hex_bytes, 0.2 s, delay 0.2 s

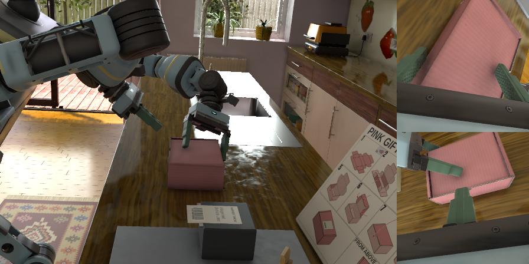R -85 349 1064, 75 66 5, 0 7 -100, 0. L 45 422 1097, -8 70 -70, -86 -41 -31, 109. Base. Camera 1270, 2 32 95, 100 -7 0

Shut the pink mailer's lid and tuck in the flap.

800800800800800800FF290086668F80080080004C800800800
